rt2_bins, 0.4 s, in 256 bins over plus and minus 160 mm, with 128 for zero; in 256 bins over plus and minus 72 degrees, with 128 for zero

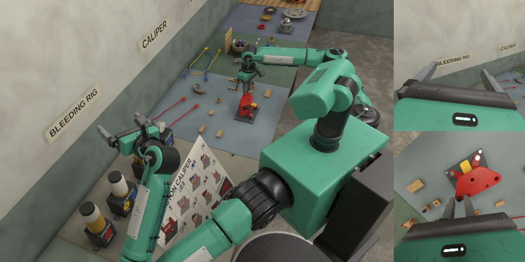R 668 -303 118, 0 0 -100, -18 98 0, 22. L 444 437 499, 99 9 -7, 7 -97 -22, 110. Base. Camera -224 613 1099, 59 -39 -71, -60 -80 -6

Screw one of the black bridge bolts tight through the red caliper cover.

0 128 128 128 128 128 128 243 128 128 128 128 128 128 0 128 128 128
